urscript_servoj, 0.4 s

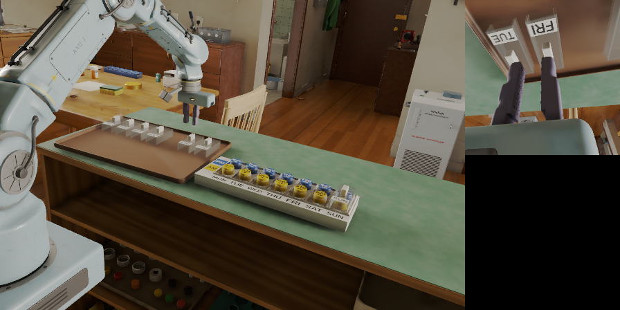R joints -12 49 -15 74 -6 68 -25, 684 43 105, 0 0 -100, -4 100 0, 20. Torso joints 487. Base. Camera -247 -546 469, 83 39 -39, 45 -89 8
servoj([-0.2088, 0.8632, -0.2575, 1.2858, -0.1033, 1.1938, -0.4444])
rq_move(184)
set_torso([0.487])
set_base([0.000, 0.000, 0.0000])

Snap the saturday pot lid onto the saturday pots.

servoj([-0.3318, 0.9671, -0.2484, 1.1094, -0.1256, 1.2796, -0.3254])
